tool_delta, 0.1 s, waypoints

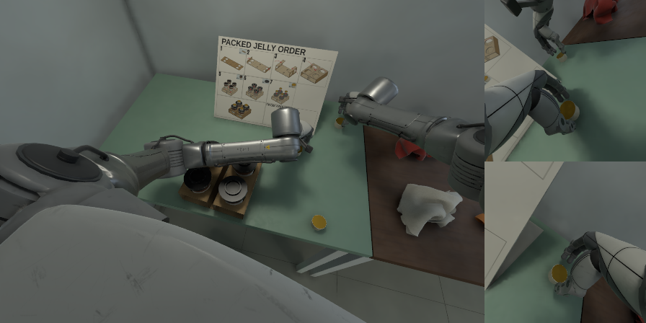R 401 619 606, -1 100 0, 23 0 97, 53, tips 13 16 134, 26 86 135, 7 86 135, -11 43 71. L 204 635 468, 0 100 0, -68 1 -73, 51, tips 13 -17 134, 26 -84 135, 7 -85 135, -11 -43 72. Base. Head 28 57. Camera 667, 0 84 54, 100 0 0

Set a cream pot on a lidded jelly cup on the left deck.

R499501500500500499501t500500500i500500500m500501500r500500499 L500500506500500500485t502491500i500509500m500509500r500500499 B500500500 E497498
